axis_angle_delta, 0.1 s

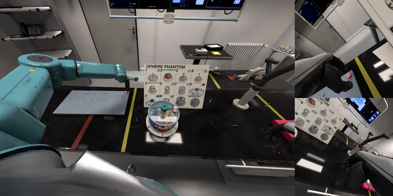R 393 -325 201, 0 1 -100, 100 0 0, 40, tips 15 19 125, 21 74 125, 4 75 125. L 569 389 93, 0 0 -100, -85 -53 0, 33, tips 15 -23 124, 24 -71 126, 6 -70 125. Base. Head 23 45. Camera 103 32 561, 65 27 -71, 39 -92 0

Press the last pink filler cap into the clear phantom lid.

right position: 0.0 0.0 0.0; gripper: 4.0; thumb: 0.0 0.0 0.0; index: 0.0 0.0 0.0; middle: 0.0 0.0 0.0
left position: 0.9 3.2 -1.2; rotation: 0.46 -0.85 0.26 0.3; thumb: 0.0 0.1 0.0; index: 0.0 0.0 0.0; middle: 0.0 0.0 0.0
base: 0.0 0.0 0.0
head: 0.1 0.0
